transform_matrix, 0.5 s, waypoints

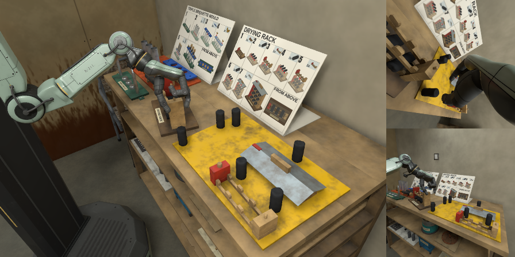R 510 194 151, 28 -43 -86, 85 53 2, 29, tips 19 23 148, 20 89 150, 7 52 89, -14 49 80. Base. Camera 807 -545 656, -25 75 -61, 96 25 -9
matrix: -0.444 0.851 0.280 0.510 0.735 0.525 -0.429 0.194 -0.512 0.015 -0.859 0.151; gripper: 0.029; thumb: 0.019 0.023 0.148; index: 0.020 0.089 0.150; middle: 0.007 0.052 0.089; ring: -0.014 0.049 0.080
base: 0.000 0.000 0.000

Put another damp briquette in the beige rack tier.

matrix: -0.420 0.852 0.312 0.520 0.681 0.523 -0.512 0.166 -0.600 -0.003 -0.800 0.123; thumb: 0.019 0.022 0.149; index: 0.020 0.088 0.150; middle: 0.007 0.052 0.090
base: 0.000 0.000 0.001
